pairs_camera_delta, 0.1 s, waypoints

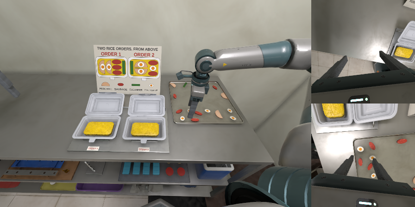R 179 32 628, -1 72 69, 23 -67 70, 75. L -596 -22 447, 0 72 69, 95 -22 24, 128. Base. Head -19 44. Camera 1347, 0 -72 -69

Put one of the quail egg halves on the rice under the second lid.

R: position x=+72 y=-11 z=+27 rotation rx=+0.2 ry=-0.3 rz=-1.0 | L: position x=-1 y=+0 z=+0 rotation rx=+0.0 ry=+0.0 rz=+0.0 | base forward=+1 left=+0 turn_left=+0.1 | head pan=+0.7 tilt=+0.0
